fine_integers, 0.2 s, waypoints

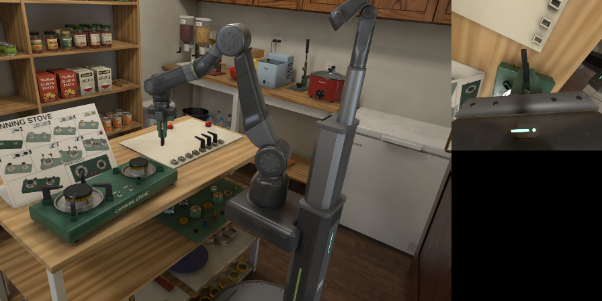R 539 110 166, 0 -1 -100, -86 -51 0, 9. Base. Camera -493 1019 732, 55 -72 -42, -78 -63 7
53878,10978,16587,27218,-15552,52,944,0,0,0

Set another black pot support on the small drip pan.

54033,15640,17001,25124,-18927,40,44,1,2,2
